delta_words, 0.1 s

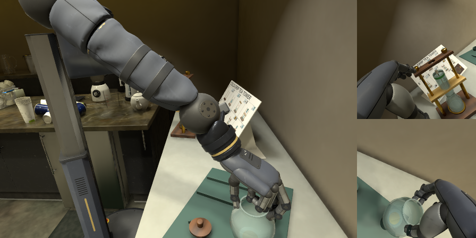R 130 329 327, 0 100 0, 91 0 -41, 47, tips 14 13 124, 24 75 126, 6 75 125, -10 41 57, -21 41 52. L -140 192 1297, 39 83 -40, -74 54 39, 96, tips 15 12 123, 21 -106 124, 4 -106 125, -13 -107 122, -28 -104 102. Camera 1383, -3 37 93, 100 7 0

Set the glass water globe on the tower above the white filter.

R up 21 away 45 ccw 3 close 15t504530494i498484497m500485495r499500500l500500500 L right 0
